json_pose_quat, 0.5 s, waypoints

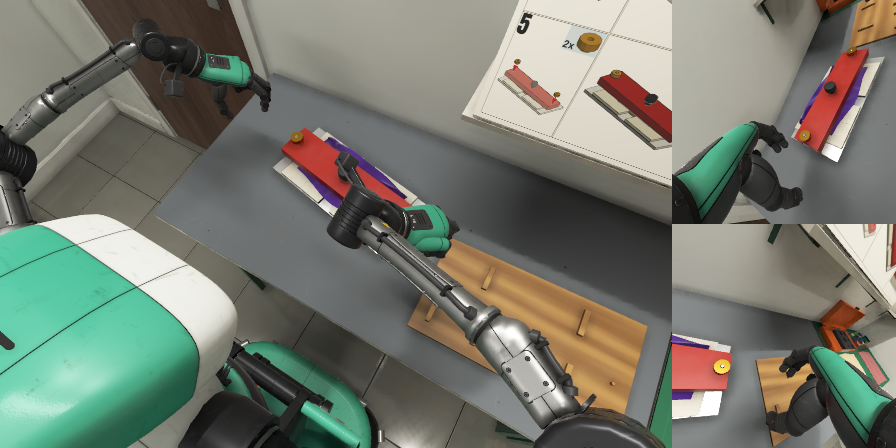R 475 -171 157, 0 0 -100, 76 -65 0, 60, tips 14 9 124, 24 84 125, 6 85 126, -10 40 66, -22 39 60. L 579 283 160, 0 0 -100, -73 68 0, 61, tips 15 -9 125, 23 -85 125, 7 -85 125, -10 -40 66, -22 -39 59. Base. Camera 205 -245 783, 33 31 -89, 52 -85 -10
{"right": {"position": [0.475, -0.171, 0.157], "rotation": [0.000, 0.909, 0.417, 0.000], "gripper": 0.060, "thumb": [0.014, 0.009, 0.124], "index": [0.024, 0.084, 0.125], "middle": [0.006, 0.085, 0.126], "ring": [-0.010, 0.040, 0.066], "little": [-0.022, 0.039, 0.060]}, "left": {"position": [0.579, 0.283, 0.160], "rotation": [0.002, -0.398, 0.917, -0.001], "gripper": 0.061, "thumb": [0.015, -0.009, 0.125], "index": [0.023, -0.085, 0.125], "middle": [0.007, -0.085, 0.125], "ring": [-0.010, -0.040, 0.066], "little": [-0.022, -0.039, 0.059]}, "base": [0.000, 0.000, 0.000]}

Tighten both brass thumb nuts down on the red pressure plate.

{"right": {"position": [0.459, -0.185, 0.169], "rotation": [0.000, 0.893, 0.450, -0.001], "gripper": 0.061, "thumb": [0.015, 0.009, 0.124], "index": [0.023, 0.083, 0.125], "little": [-0.021, 0.039, 0.060]}, "left": {"position": [0.570, 0.300, 0.172], "rotation": [0.001, -0.431, 0.902, 0.003], "little": [-0.021, -0.039, 0.059]}}
